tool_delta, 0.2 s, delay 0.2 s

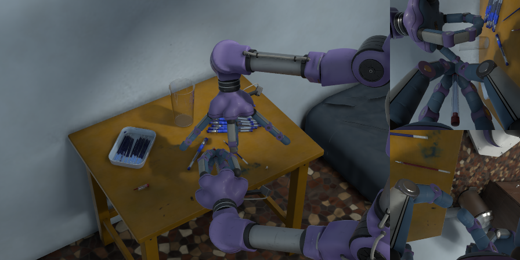R 75 1291 1314, 7 93 -35, -8 -35 -93, 18, tips 0 -19 163, 146 0 158, 0 19 163, -145 0 158. L 20 1230 1223, -9 5 99, 72 70 3, 4, tips 0 11 178, 11 1 179, 0 -12 178, -12 1 178. Camera 1420, -2 68 73, 100 3 0

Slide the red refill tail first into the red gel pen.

R495486515509494533498t500501500i500500500m500499500r499500500 L498489481500500500496t497480486i470501478m500526482r530501478
